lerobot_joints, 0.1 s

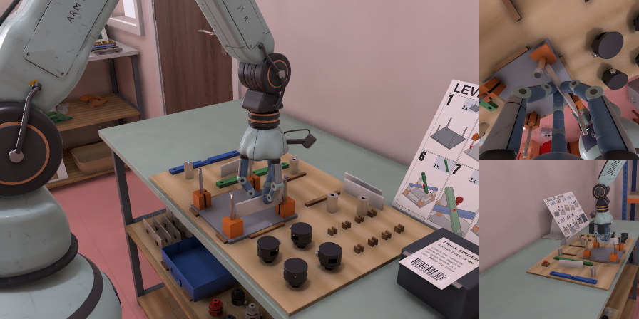R joints 13 23 117 -2 34 156, 377 -106 75, -7 -4 -100, -97 -24 8, 4, tips 0 -11 145, 10 5 145, -8 3 144. Torso joints 244. Base. Camera -223 -582 517, 67 60 -42, 66 -75 -3
{"j1.pos": 12.8, "j2.pos": 23.1, "j3.pos": 117.4, "j4.pos": -2.4, "j5.pos": 34.1, "j6.pos": 155.5, "grip.pos": 3, "thumb_x.pos": 0.0, "thumb_y.pos": -10.9, "thumb_z.pos": 144.9, "index_x.pos": 9.7, "index_y.pos": 5.1, "index_z.pos": 145.0, "middle_x.pos": -8.3, "middle_y.pos": 3.2, "middle_z.pos": 144.0, "t1.pos": 244.3, "forward.pos": 0.0, "left.pos": 0.0, "turn_left.pos": 0.0}

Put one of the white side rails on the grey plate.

{"j1.pos": 12.8, "j2.pos": 22.8, "j3.pos": 118.2, "j4.pos": -2.4, "j5.pos": 32.6, "j6.pos": 155.6, "grip.pos": 0, "thumb_x.pos": 0.0, "thumb_y.pos": -7.9, "thumb_z.pos": 143.8, "index_x.pos": 3.2, "index_y.pos": 1.2, "index_z.pos": 141.9, "middle_x.pos": -3.3, "middle_y.pos": 3.2, "middle_z.pos": 142.0, "t1.pos": 244.3, "forward.pos": 0.0, "left.pos": 0.0, "turn_left.pos": 0.0}
